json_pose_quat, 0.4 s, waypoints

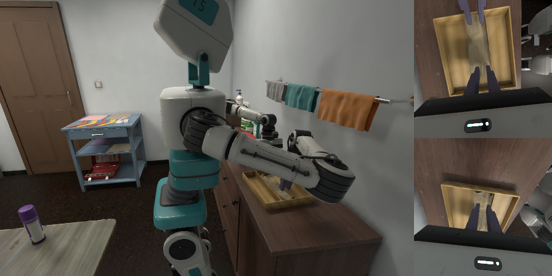R 434 -48 80, 1 24 -97, -100 -5 -2, 20. L 427 95 79, -1 -24 -97, -100 -5 2, 19. Base. Camera -10 -725 588, 14 93 -35, 99 -15 -2
{"right": {"position": [0.434, -0.048, 0.080], "rotation": [0.091, -0.720, 0.683, 0.080], "gripper": 0.020}, "left": {"position": [0.427, 0.095, 0.079], "rotation": [0.092, 0.720, -0.683, 0.080], "gripper": 0.019}, "base": [0.000, 0.000, 0.000]}

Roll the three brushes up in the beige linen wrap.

{"right": {"position": [0.461, -0.014, 0.059], "rotation": [0.135, -0.714, 0.676, 0.121]}, "left": {"position": [0.460, 0.106, 0.058], "rotation": [0.130, 0.714, -0.678, 0.117]}}
